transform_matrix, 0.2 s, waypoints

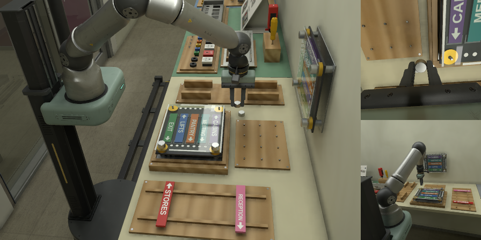R 613 -28 81, 1 0 -100, -100 0 -1, 24. Base. Camera 608 -1093 786, -15 79 -59, 99 14 -7
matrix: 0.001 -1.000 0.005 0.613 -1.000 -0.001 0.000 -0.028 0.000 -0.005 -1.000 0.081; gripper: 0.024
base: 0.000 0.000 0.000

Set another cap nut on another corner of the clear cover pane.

matrix: 0.001 -1.000 -0.002 0.574 -1.000 -0.001 0.002 -0.040 -0.002 0.002 -1.000 0.089; gripper: 0.000
